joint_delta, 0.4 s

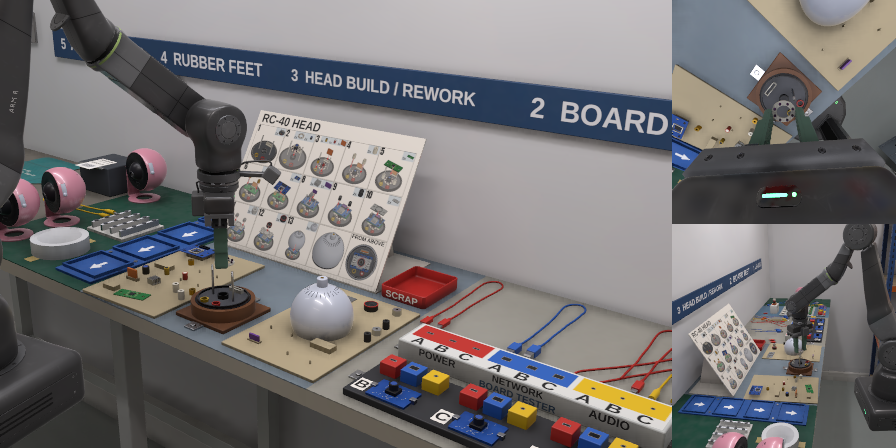R joints 24 28 102 0 50 32, 398 -226 105, 0 0 -100, -83 -56 0, 32. Torso joints 435. Base. Camera -630 -959 596, 84 43 -33, 45 -89 1

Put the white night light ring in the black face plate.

R500504501496497503497
